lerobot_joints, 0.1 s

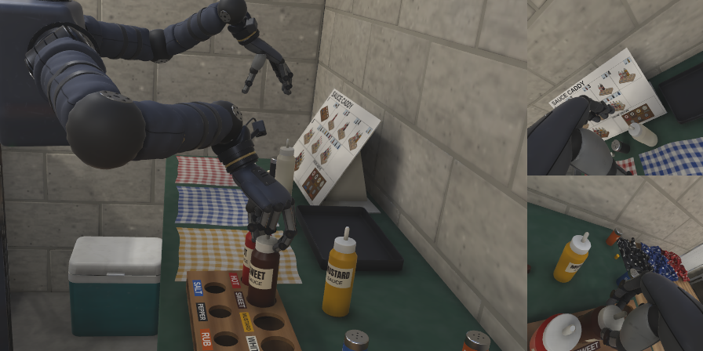R joints 40 86 -54 136 -139 89 -77, 394 -402 163, 0 0 -100, 64 -77 0, 30, tips 14 23 124, 25 66 125, 6 69 126, -10 43 56, -22 42 51. L joints 78 37 -59 106 54 -97 57, 577 144 318, 0 0 -100, -100 0 0, 96, tips 15 12 123, 21 -106 124, 4 -106 125, -13 -107 122, -28 -104 102. Torso joints 787. Base. Camera 33 -1267 605, 35 88 -33, 94 -34 9
{"right_j1.pos": 39.5, "right_j2.pos": 86.2, "right_j3.pos": -54.5, "right_j4.pos": 136.1, "right_j5.pos": -139.3, "right_j6.pos": 89.5, "right_j7.pos": -77.0, "right_grip.pos": 31, "right_thumb_x.pos": 14.5, "right_thumb_y.pos": 22.8, "right_thumb_z.pos": 124.2, "right_index_x.pos": 24.6, "right_index_y.pos": 66.3, "right_index_z.pos": 125.1, "right_middle_x.pos": 6.2, "right_middle_y.pos": 68.8, "right_middle_z.pos": 125.6, "right_ring_x.pos": -10.4, "right_ring_y.pos": 42.7, "right_ring_z.pos": 56.0, "right_little_x.pos": -21.9, "right_little_y.pos": 41.8, "right_little_z.pos": 51.2, "left_j1.pos": 78.5, "left_j2.pos": 36.6, "left_j3.pos": -59.5, "left_j4.pos": 106.1, "left_j5.pos": 53.5, "left_j6.pos": -96.9, "left_j7.pos": 56.7, "left_grip.pos": 100, "left_thumb_x.pos": 15.1, "left_thumb_y.pos": 12.0, "left_thumb_z.pos": 123.1, "left_index_x.pos": 21.1, "left_index_y.pos": -105.7, "left_index_z.pos": 124.2, "left_middle_x.pos": 4.0, "left_middle_y.pos": -106.2, "left_middle_z.pos": 125.3, "left_ring_x.pos": -12.5, "left_ring_y.pos": -106.9, "left_ring_z.pos": 121.5, "left_little_x.pos": -28.1, "left_little_y.pos": -104.4, "left_little_z.pos": 102.2, "t1.pos": 787.3, "forward.pos": 0.0, "left.pos": 0.0, "turn_left.pos": 0.0}

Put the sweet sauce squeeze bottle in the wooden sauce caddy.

{"right_j1.pos": 39.4, "right_j2.pos": 86.4, "right_j3.pos": -54.6, "right_j4.pos": 136.1, "right_j5.pos": -139.2, "right_j6.pos": 89.3, "right_j7.pos": -77.0, "right_grip.pos": 16, "right_thumb_x.pos": 15.5, "right_thumb_y.pos": 30.8, "right_thumb_z.pos": 123.2, "right_index_x.pos": 23.6, "right_index_y.pos": 63.3, "right_index_z.pos": 124.1, "right_middle_x.pos": 6.2, "right_middle_y.pos": 64.8, "right_middle_z.pos": 124.6, "right_ring_x.pos": -10.6, "right_ring_y.pos": 43.0, "right_ring_z.pos": 55.8, "right_little_x.pos": -21.3, "right_little_y.pos": 41.0, "right_little_z.pos": 51.5, "left_j1.pos": 78.5, "left_j2.pos": 36.6, "left_j3.pos": -59.5, "left_j4.pos": 106.0, "left_j5.pos": 53.5, "left_j6.pos": -97.0, "left_j7.pos": 56.7, "left_grip.pos": 100, "left_thumb_x.pos": 15.1, "left_thumb_y.pos": 12.0, "left_thumb_z.pos": 123.1, "left_index_x.pos": 21.1, "left_index_y.pos": -105.7, "left_index_z.pos": 124.2, "left_middle_x.pos": 4.0, "left_middle_y.pos": -106.2, "left_middle_z.pos": 125.3, "left_ring_x.pos": -12.5, "left_ring_y.pos": -106.9, "left_ring_z.pos": 121.5, "left_little_x.pos": -28.1, "left_little_y.pos": -104.4, "left_little_z.pos": 102.2, "t1.pos": 787.2, "forward.pos": 0.0, "left.pos": 0.0, "turn_left.pos": 0.0}
